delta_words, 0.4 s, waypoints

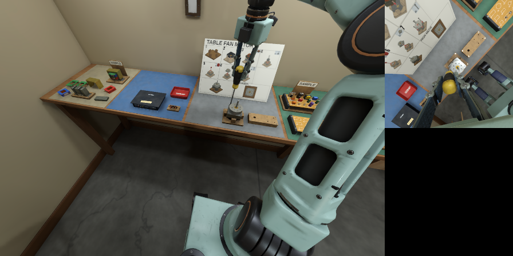R 200 285 531, 1 100 3, 67 1 -74, 31. Base. Camera 522, 0 78 63, 100 0 0

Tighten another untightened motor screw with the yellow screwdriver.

R left 1 down 6 cw 11 close 31 B500500500
